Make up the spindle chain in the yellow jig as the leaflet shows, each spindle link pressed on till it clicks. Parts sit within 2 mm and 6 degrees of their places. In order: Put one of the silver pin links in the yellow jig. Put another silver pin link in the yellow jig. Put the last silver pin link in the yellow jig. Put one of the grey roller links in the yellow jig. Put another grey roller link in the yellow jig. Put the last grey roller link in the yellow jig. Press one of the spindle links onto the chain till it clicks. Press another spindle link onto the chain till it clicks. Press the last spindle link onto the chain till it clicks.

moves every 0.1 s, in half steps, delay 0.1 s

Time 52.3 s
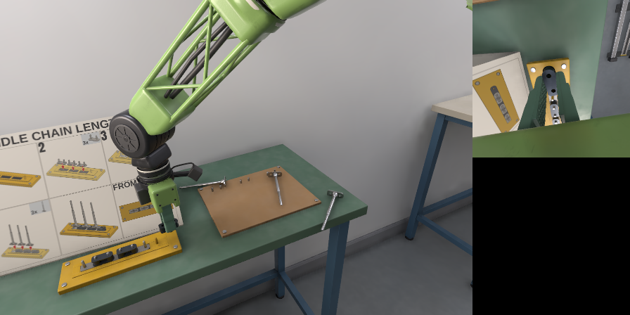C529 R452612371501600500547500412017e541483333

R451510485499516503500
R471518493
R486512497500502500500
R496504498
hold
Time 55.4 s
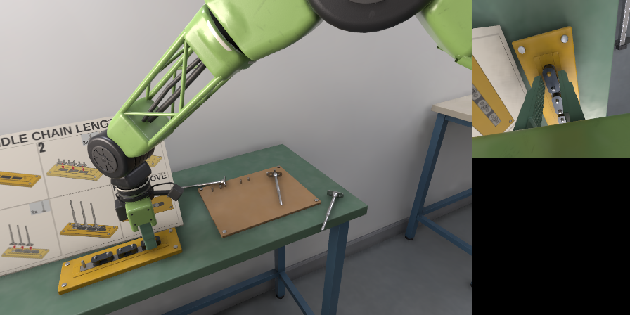C529 R443616369499600501539501408024e534492331

R568460543500512500500
R590476562500516500500
R597488569500520500500
R594498582499522498500
R582500592499522498500
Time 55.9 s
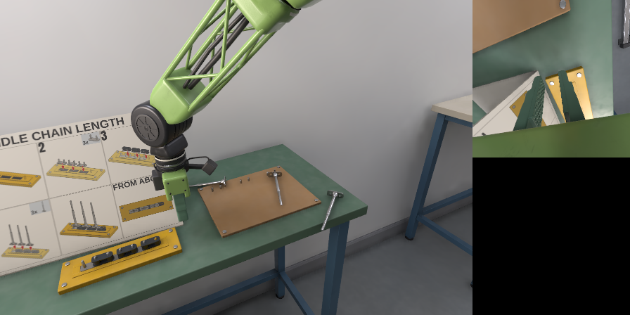C529 R463610383499600501526501404024e545480338

R557500606499524498500
R535498616500524500500
R511502620500522500500
R499504616500520500500
R493508601500516500500
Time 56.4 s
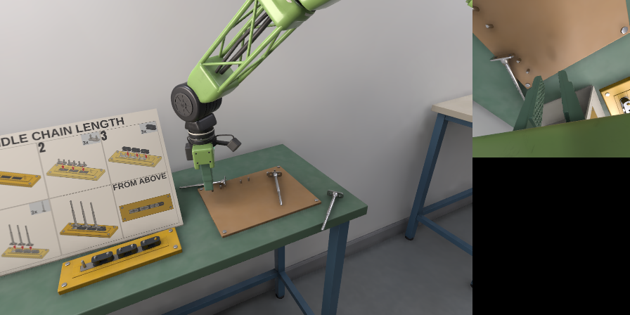C529 R474610412500600500506500400024e554482355

R494512584500512500500
R495518557
R496526534502504499500
R497518514
hold
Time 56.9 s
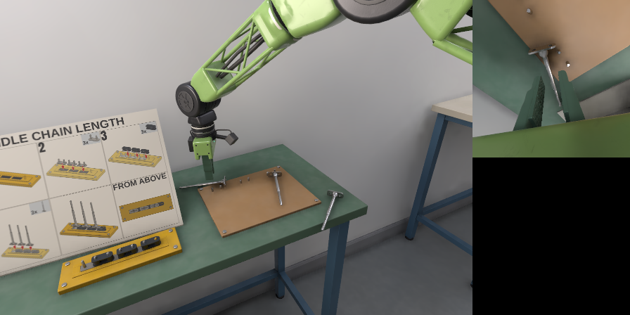C529 R472615429500600500497500400024e552496367

hold
hold
R501514502500500500492
R501526502
R501536502
R500532500
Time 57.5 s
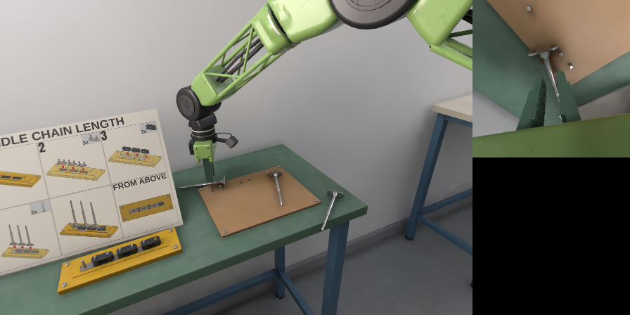C529 R472619429500600500497500400016e552498368

R500522500
R500512500
R502504499
R500502500500500500484
hold
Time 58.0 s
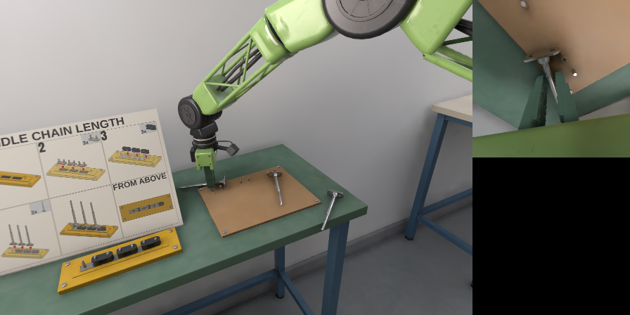C529 R473623429500600500497500400016e551500369

hold
hold
hold
hold
hold
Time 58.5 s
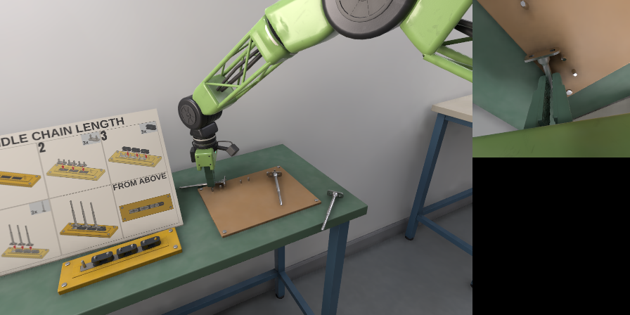C529 R472623429500600500497500400007e551500369

hold
R507484496500498500500
R514468488500494500500
R533466473498482501500
R550482459498466504500
R568492447498454504500
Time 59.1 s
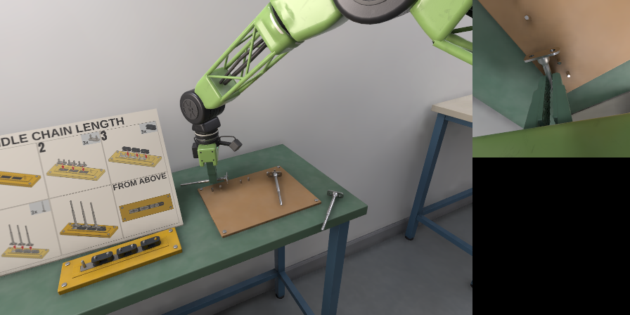C529 R476618426500600500504500400007e554493367

R577494439498446504500
R575498440498444504500
R570502446498450504500
R558508454498460501500
R545514463498470501500
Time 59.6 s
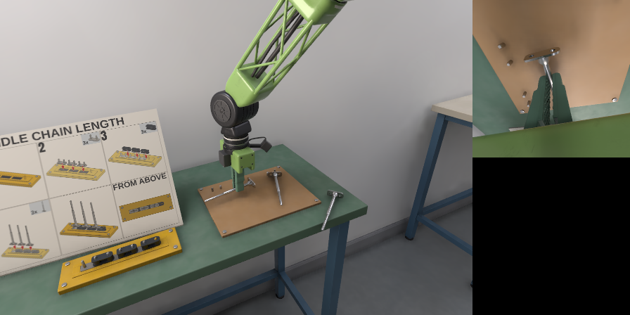C529 R496618410496600497551500414007e565473360

R528520477500482500500
R514522488500494500500
R502516496
hold
R500500500
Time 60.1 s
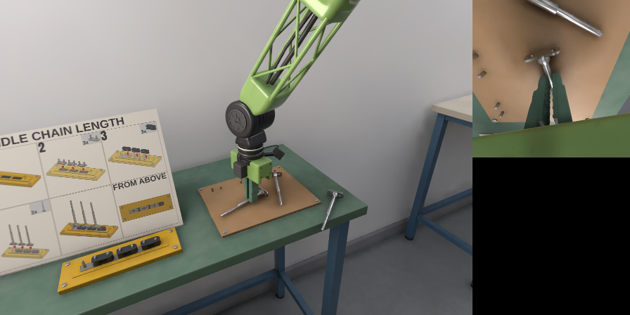C529 R501622406496600497560500420007e565473360

hold
R500500500500500500513
R500500500
hold
hold
R500500500501500497500
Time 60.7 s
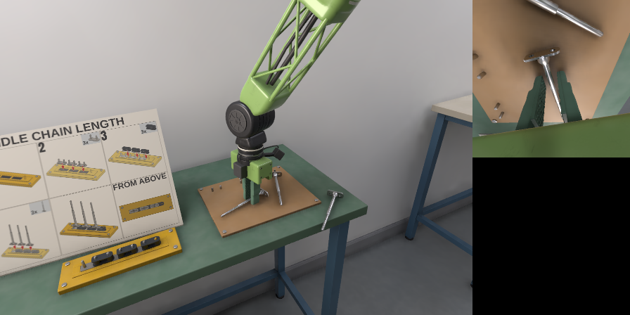C529 R501622406496600497560500420020e565473360

R500496500508500490500
R500492500515500480500
R499490498525500469500
R497492499529500461500
R495494496533500456495
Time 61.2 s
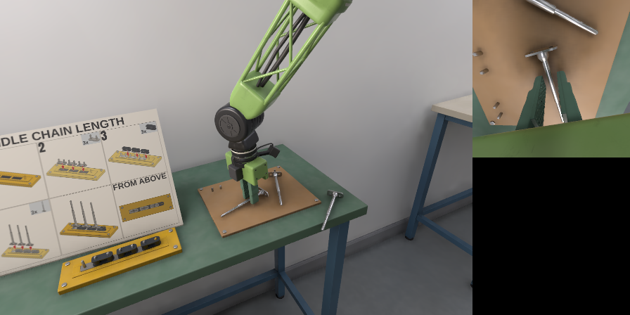C529 R501621406509599507560500420020e560474355

R493494497537500451500
R493498497538500453500
R494502499530500463500
R498502501520500477500
R499502503511500488500
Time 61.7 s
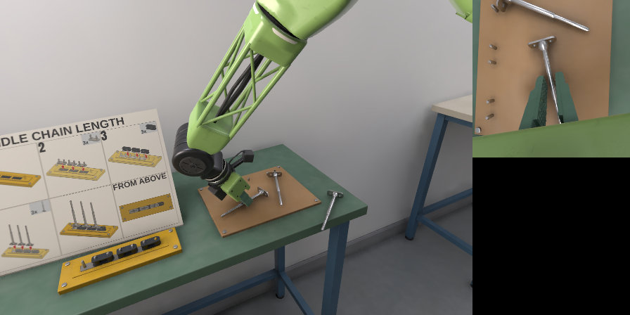C529 R500620405545583533560500420015e544486344

R501502502504500495485
hold
R500500500
hold
hold
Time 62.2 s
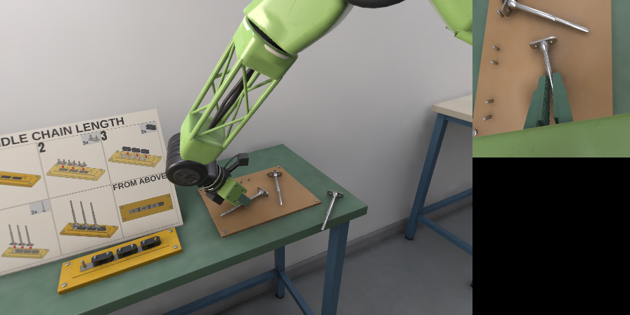C529 R500621405549579537560500420007e542489343

hold
hold
hold
R498478497498500501500
R493456493492498503500
R477448480475496512500
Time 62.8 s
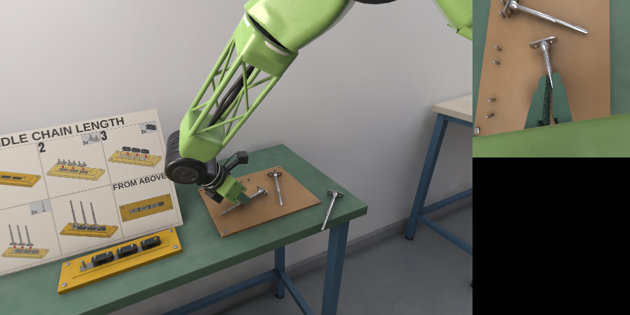C529 R500618405549579536560500420007e542488343

R460458469459492521500
R451466463447488529500
R449470460441488535500
R446476459439486539500
R447478461440486540500
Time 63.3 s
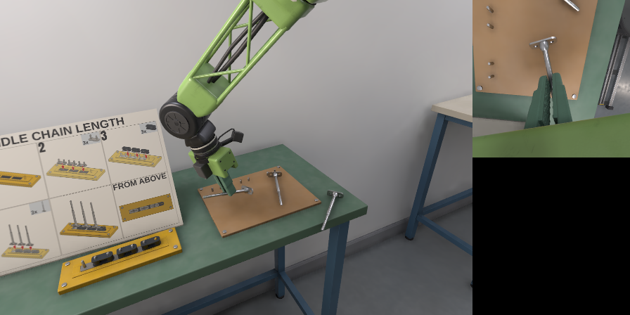C529 R487607395523597498571482432007e552477347

R447480464441486542500
R449484467441486545500
R449484467443486548500
R450486469444488550500
R450492469444488552500
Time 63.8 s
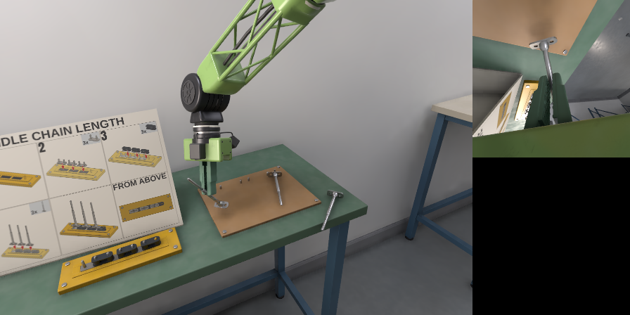C529 R475603386492589455585483450007e557480357

R455504473448490552500
R461514478457494544500
R473524485468496531500
R484534491482498517500
R495530496
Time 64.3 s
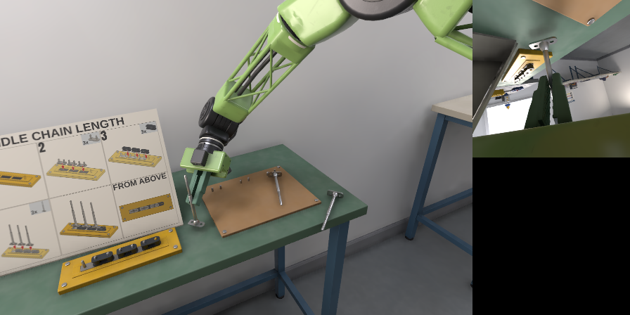C529 R465606380469560426592499461007e555494370

R501516497
hold
hold
R500500500500500500500
R500500500500500500517
hold
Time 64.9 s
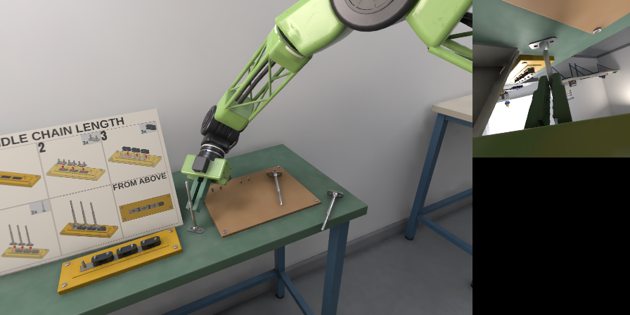C529 R465608380468558425592500460007e554498371

hold
hold
R501500502506500498500
R501496502522500490500
R501490502539500483500
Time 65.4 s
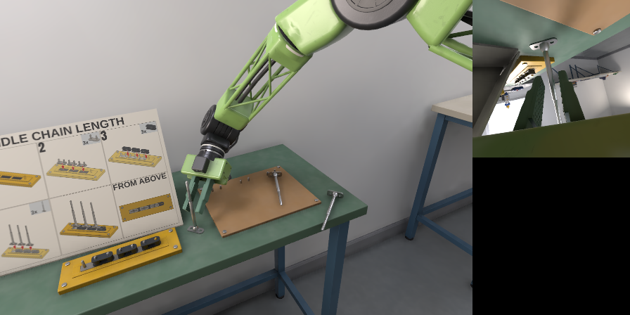C529 R465609380469561427592500460024e554497371

R502488503556500476500
R503490508566500472500
R503488508566498472500
R503488508561498473500
R501488509556500476500
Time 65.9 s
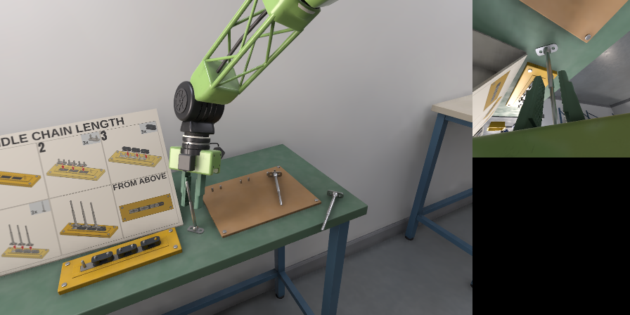C529 R466606382486594467592500461024e554480353

R500484507551500480500
R501486504539500483500
R499492503522500490500
R501498502509500496476
hold
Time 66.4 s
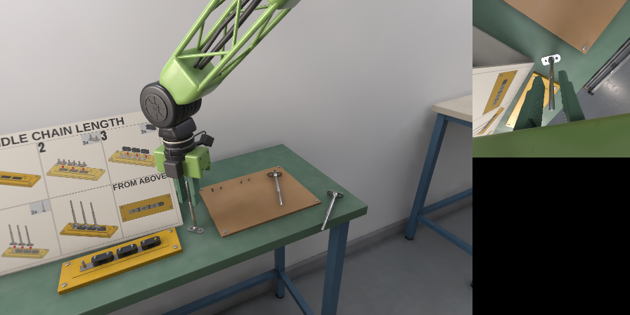C529 R466603383500600500592500461022e550474339

hold
hold
hold
hold
hold
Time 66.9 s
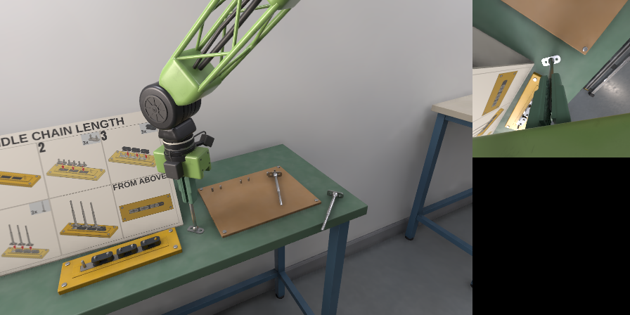C529 R466603383500600500592500461005e550474339

hold
R500476500
R493452497500498500500
R471438486500486500500
R442446472500472500500
R416464458500460500500
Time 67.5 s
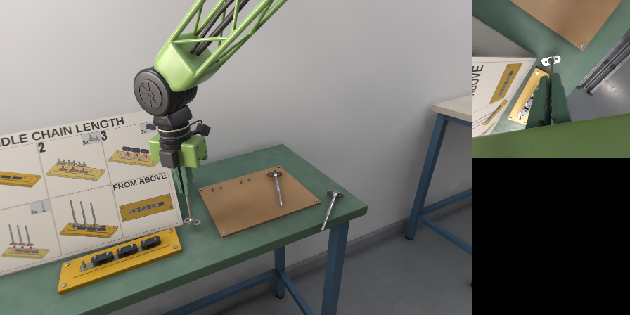C529 R464595382500600500594500465005e551471337

R400480449500454500500
R388496445500452500500
R387500444500450500500
R390502444501450502500
R395504448501454502500
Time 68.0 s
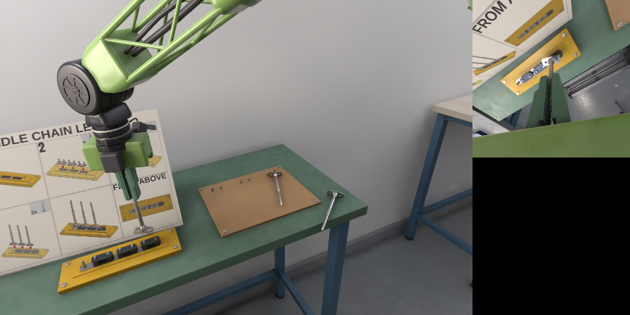C529 R437589369501600500600499505005e537485328

R408504456501462502500
R425508464500470500500
R447514475498482501500
R467520484
R486516493
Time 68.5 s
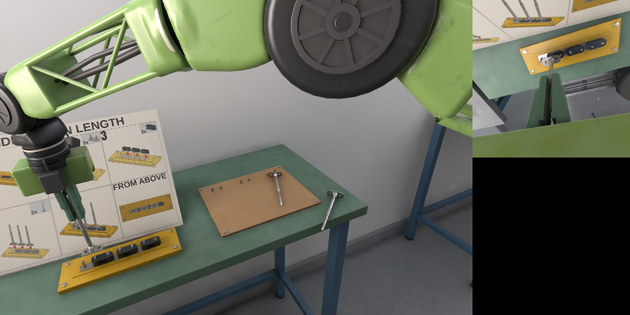C529 R414592357500600500593499537005e522509322

R494504499501500502500
hold
hold
R500506500
R500510500502498499500
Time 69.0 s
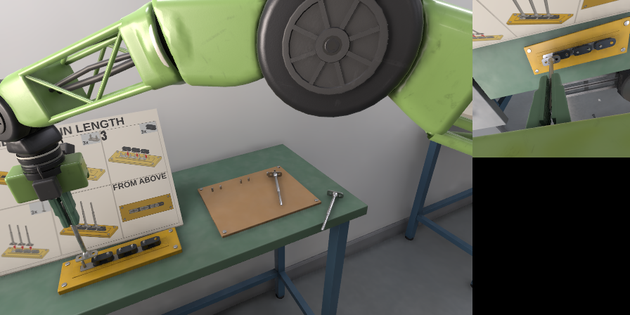C529 R413593357500600501593500537005e522509322

R500514500
R501514502
R501514502
R500514500
R500518500
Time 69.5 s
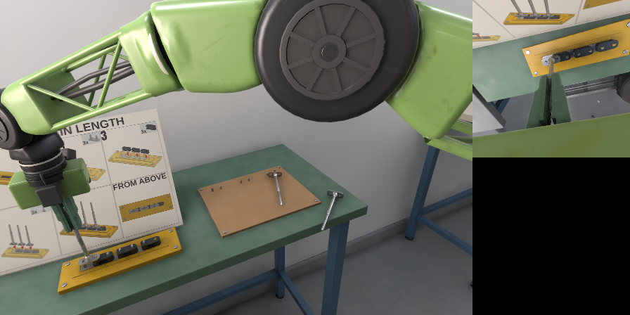C529 R413596357500600501593500538005e521511322

R500524500
R500526500
R500528500
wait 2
R500516500
R500506500499500498518
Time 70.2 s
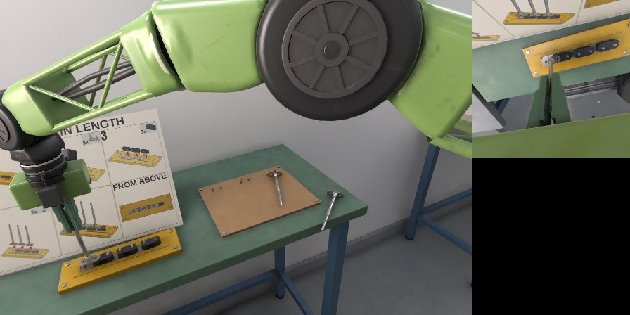C529 R413596357499600502593500538005e521510322

R500504500
hold
R500496500
R500494500
R500474500
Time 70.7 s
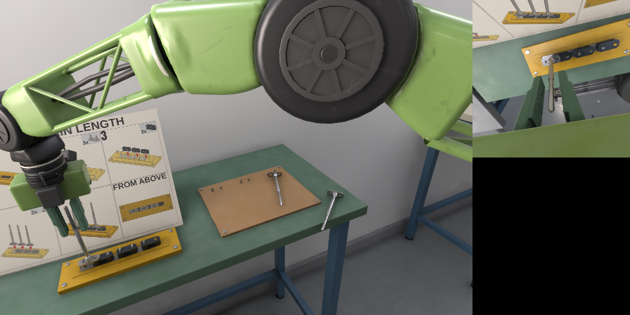C529 R413596357500600501593500538024e521511322

R501444502
R504412502501500502500
R512400504501502502500
R534432515505506504500
R559484530508508504500
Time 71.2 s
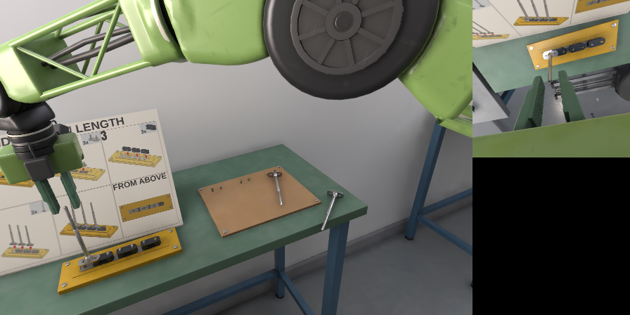C529 R414580357499600502593500537024e524504321

R573512537511510505500
R586522548514514503500
R600532563519518499500
R609536576522520497500
R612536576524518496500
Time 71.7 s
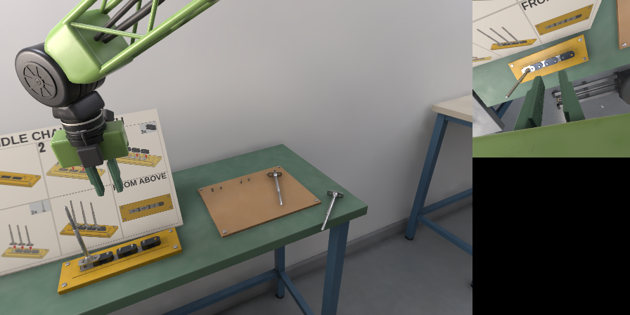C529 R438583371498599515597499524024e542477324

R612534576524516496500
R612534576524516496500
R612534576525516495500
R612532576527514497500
R611532575525512498500
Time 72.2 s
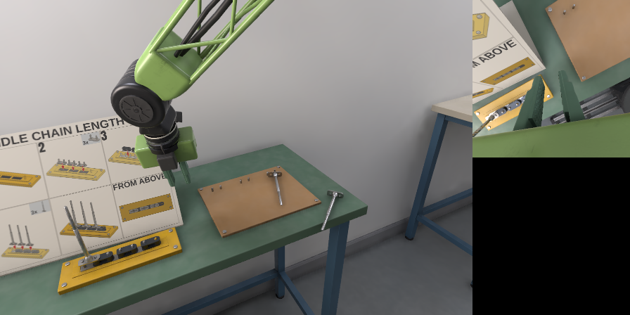C529 R465591389504594534599493510024e551468329

R612530574524510500500
R613532571524508500500
R615534567523506502500
R608536560519504504500
R605536555516502506500
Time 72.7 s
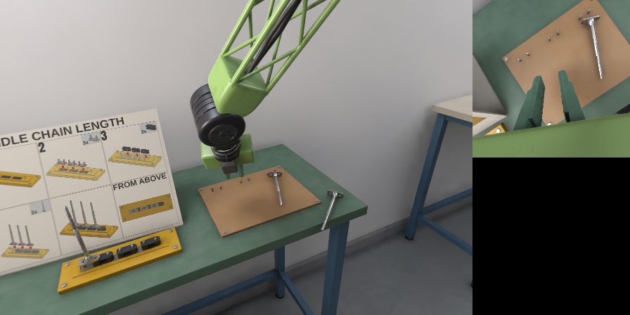C529 R495600408506585553600492500024e560462336

R596538542513500508500
R585538532510500508500
R561536522506500506500
R539534515502500503500
R520522508
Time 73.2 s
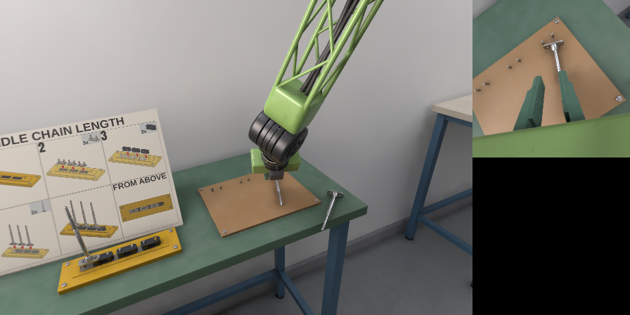C529 R519611419501579562600499499024e567462347

hold
R500500500
hold
R500502500500500500491
R501510504
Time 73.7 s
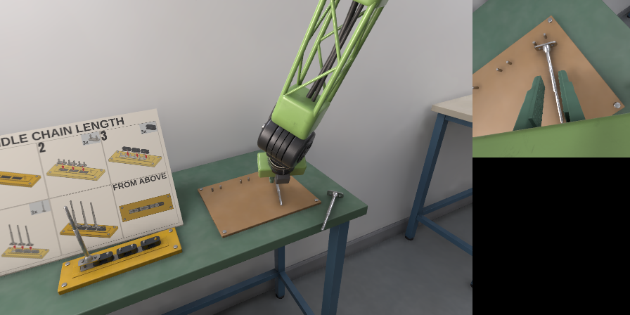C529 R521613419501579562600500499024e567462348

R501522509
R501532512
R501534512
R500526510
R499514506
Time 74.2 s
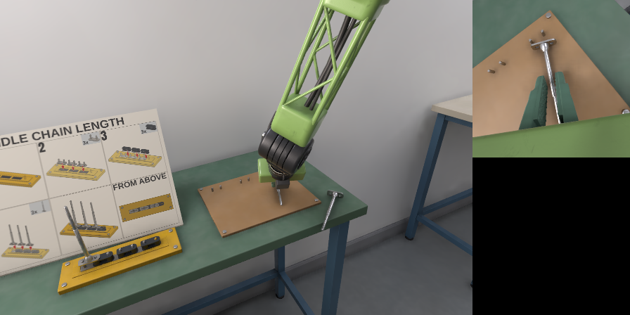C529 R521620422501579562600500499015e564467352

hold
hold
R500500500500500500485
hold
hold
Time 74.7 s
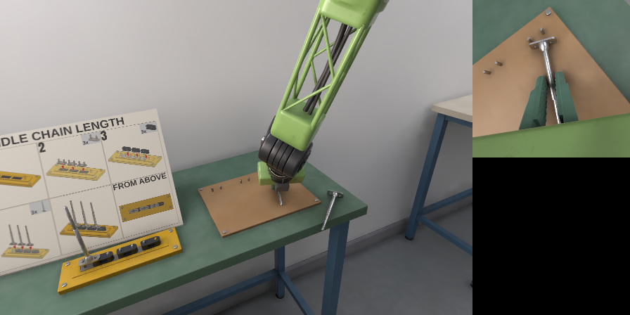C529 R521620422501579562600500499014e564468352

hold
hold
hold
hold
hold
R498476497498500501500
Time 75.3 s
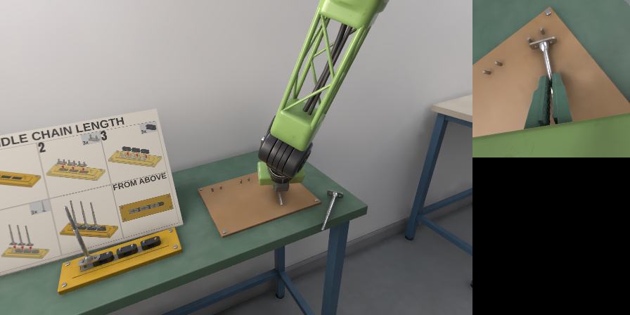C529 R521621422501579562600500499007e564468352

R493456490496500501500
R487454477488500501500
R476468468480500499500
R473476463477500498500
R473478463476500500500
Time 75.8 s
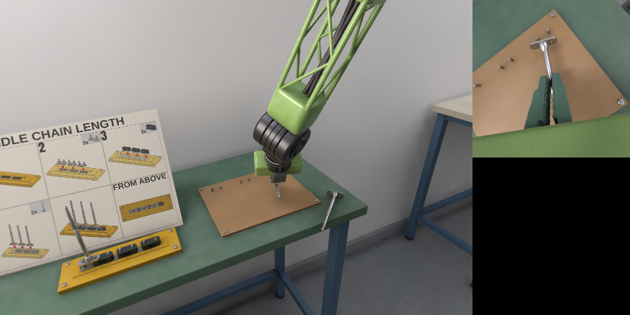C529 R518613418501584555600500499007e568461348

R475486466476500500500
R474490469474500501500
R475492466474500501500
R475492466473500499500
R474492465473500499500
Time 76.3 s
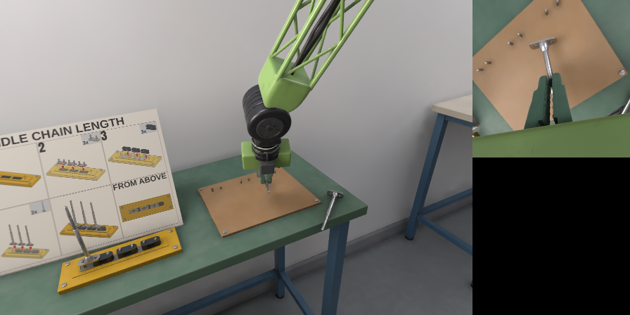C529 R511608408501594533600499499007e570458346

R473492463471500500500
R468490459467500501500
R463490455461500500500
R460490452457500500500
R454490442450500500500
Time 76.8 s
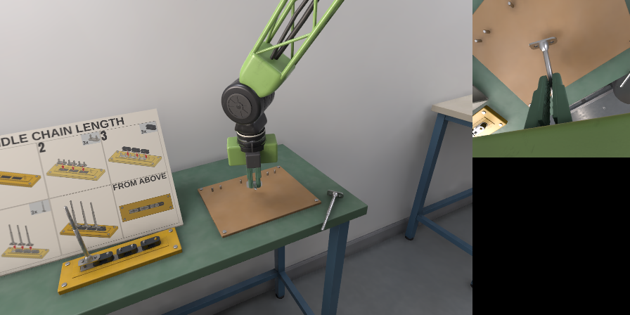C529 R503606398501600508600499499007e569460347

R443486430438500501500
R433486422428500500500
R427486421423500501500
R430488424425500500500
R436494430430502499500
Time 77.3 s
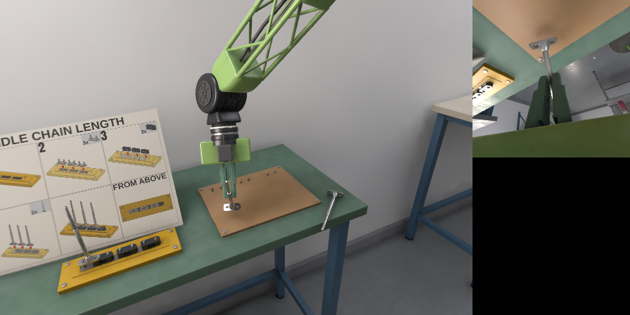C529 R485602378501585448600499501007e557480358

R445508440441502499500
R455522451457500500500
R469532465473500499500
R488538482
R498530494
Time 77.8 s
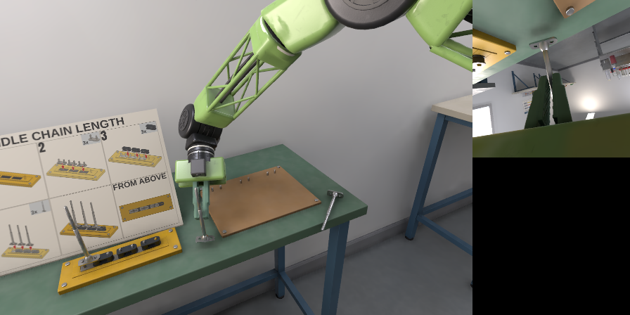C529 R473606365501559419600499501007e547500363

hold
hold
hold
R500502500500500500517
hold
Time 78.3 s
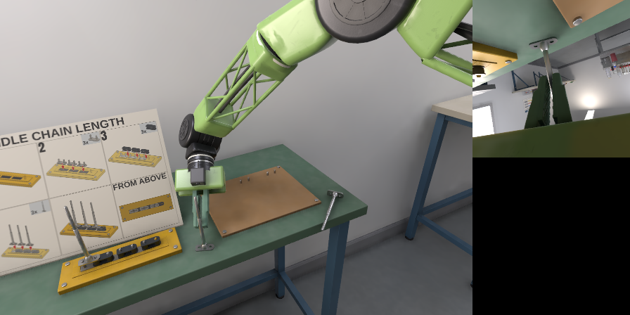C529 R473609364501559419600499501008e547500363

hold
hold
hold
hold
R501498502510500500500
R499494503527500501500
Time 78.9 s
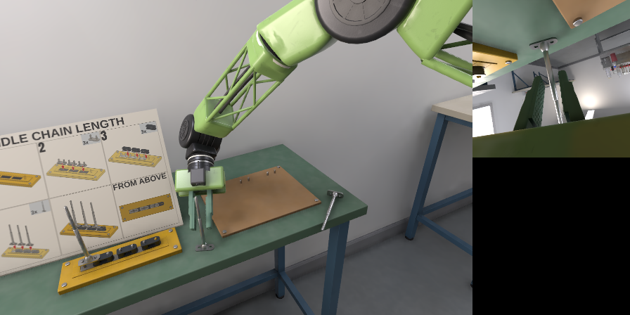C529 R473609365501559419600499500024e547501363

R499488503549500501500
R501486504569500499500
R501486509579500500500
R502484511580500501500
R501486512576500502500
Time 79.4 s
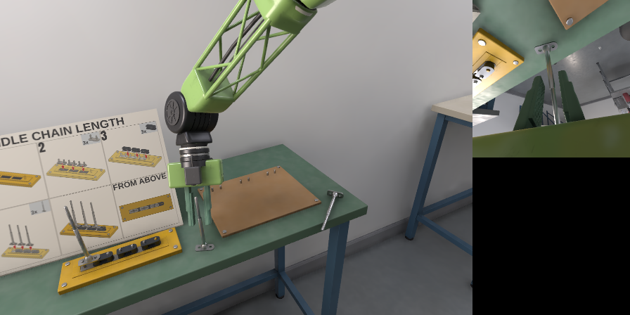C529 R473606366501592460600499500024e551480348

R498482508563500501500
R497486507546498500500
R501494504524498500500
R500498500509500499476
hold
